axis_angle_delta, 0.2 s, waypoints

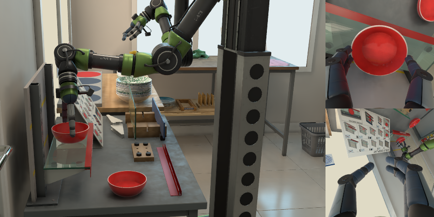R 275 -431 365, 64 55 -53, -46 83 31, 25, tips 0 -22 145, 12 21 146, -12 20 146. L 613 176 136, 1 0 -100, -1 100 0, 119, tips 0 68 146, 12 -68 147, -12 -68 147. Base. Camera 730 1550 591, -30 -91 -28, -95 30 2

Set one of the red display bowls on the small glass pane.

right position: 0.0 0.0 0.0; gripper: 2.5; thumb: 0.0 0.0 0.0; index: 0.0 0.0 0.0; middle: 0.0 0.0 0.0
left position: 0.0 0.1 -0.6; rotation: 0.10 0.18 -0.98 0.5; gripper: 10.4; thumb: 0.0 -2.2 0.4; index: 0.0 1.7 0.3; middle: 0.0 1.8 0.3
base: 0.0 0.0 0.0
